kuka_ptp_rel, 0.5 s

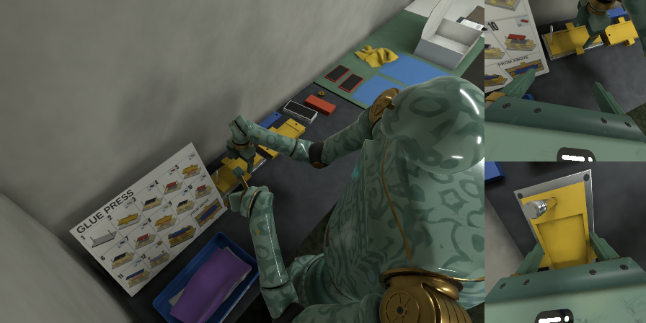R joints 26 10 2 84 139 133 68, 475 -316 28, 1 0 -100, -86 51 -1, 85. L joints 35 4 -49 111 64 -104 33, 414 -88 182, 28 -56 -78, -89 -46 1, 110. Torso joints 383. Base. Camera 315 383 992, 13 -59 -80, -98 -21 0

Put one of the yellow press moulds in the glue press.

R: PTP_REL {A1 0.14, A2 -0.12, A3 0.07, A4 -0.41, A5 -0.03, A6 -0.31, A7 0.05}
R: GRIP(101.4)
